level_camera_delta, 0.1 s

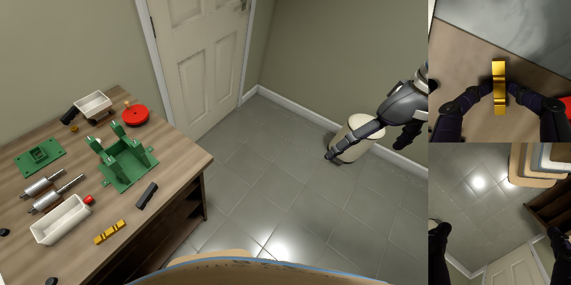R 301 318 220, 0 100 0, -99 0 -16, 126, tips 0 -74 146, 0 74 147. L -662 559 149, 0 100 0, -97 0 25, 18, tips 0 18 146, 0 -17 147. Base. Camera 576, 0 80 60, 100 0 0

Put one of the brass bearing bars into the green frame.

R500500500500500500500i500500500 L500500500500500500482t500495500i500506500 B500500500
